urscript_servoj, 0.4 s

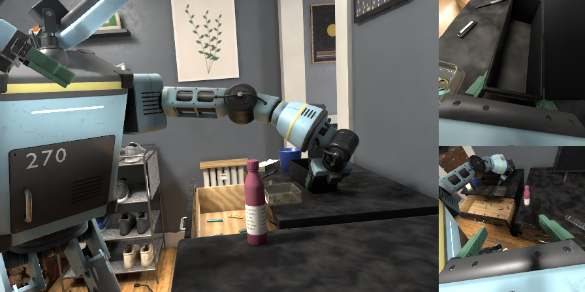R joints 101 39 -28 138 -81 87 29, 331 -82 1230, 28 74 -61, 94 -35 0, 110. L joints -66 144 33 36 -76 90 133, 491 622 874, -53 48 -70, 67 74 0, 80. Torso joints 436. Camera 954 -360 1178, -67 73 -15, 75 66 -7
servoj([1.7584, 0.6738, -0.4803, 2.4059, -1.4073, 1.5182, 0.5045]) # right
rq_move(0) # right
servoj([-1.1556, 2.5153, 0.5749, 0.6238, -1.3184, 1.5750, 2.3197]) # left
rq_move(70) # left
set_torso([0.436])

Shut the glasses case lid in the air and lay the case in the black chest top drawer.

servoj([1.7574, 0.6750, -0.4791, 2.4065, -1.4065, 1.5179, 0.5039]) # right
servoj([-1.0558, 2.4845, 0.5470, 0.7308, -1.3326, 1.6012, 2.3502]) # left
rq_move(93) # left
